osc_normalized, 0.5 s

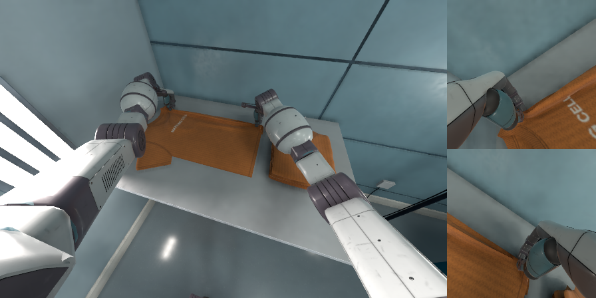R 951 45 35, 0 0 -100, 100 1 0, 0, tips 22 53 151, 27 71 154, 6 67 152. L 949 620 32, -1 0 -100, -100 -1 1, 0, tips 15 -53 151, 26 -70 154, 5 -71 155. Base. Head 17 49. Camera 206 23 624, 63 20 -75, 30 -96 0

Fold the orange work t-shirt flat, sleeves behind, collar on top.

[0.032, 0.002, -0.016, 0.000, 0.000, 0.000, 1.00, 0.000, 0.000, 0.000, 0.000, 0.000, 0.000, 0.000, 0.000, 0.000, 0.026, -0.001, -0.013, 0.000, 0.000, 0.000, 1.00, 0.000, 0.000, 0.000, 0.000, 0.000, 0.000, 0.000, 0.000, 0.000, 0.000, 0.000, 0.000, 0.000, 0.000]
